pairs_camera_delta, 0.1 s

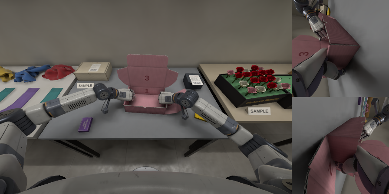R 123 14 696, 6 -10 99, -99 10 7, 0, tips 18 39 124, 22 52 126, 3 50 125, -12 47 121, -28 49 109. L -120 10 705, 3 8 100, -100 -7 4, 15, tips 15 -30 124, 20 -59 124, 4 -62 126, -13 -62 122, -27 -65 109. Base. Head 0 50. Camera 563, 0 -65 -76

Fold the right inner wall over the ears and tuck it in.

R: position x=+0 y=-8 z=-8 rotation rx=+0.0 ry=-0.1 rz=+1.1 grip=+1 thumb thumb_x=+0 thumb_y=-3 thumb_z=+0 index index_x=+0 index_y=+3 index_z=+0 middle middle_x=-1 middle_y=+3 middle_z=+0 ring ring_x=+0 ring_y=+3 ring_z=+0 little little_x=+0 little_y=+3 little_z=+0 | L: position x=-6 y=+10 z=+10 rotation rx=-1.4 ry=+0.8 rz=+1.0 grip=-3 thumb thumb_x=+0 thumb_y=+0 thumb_z=+0 index index_x=+0 index_y=+2 index_z=+1 middle middle_x=+0 middle_y=+5 middle_z=+0 ring ring_x=+0 ring_y=+6 ring_z=+0 little little_x=+0 little_y=+4 little_z=+0 | base forward=+0 left=+0 turn_left=+0.0 | head pan=-0.1 tilt=+0.0
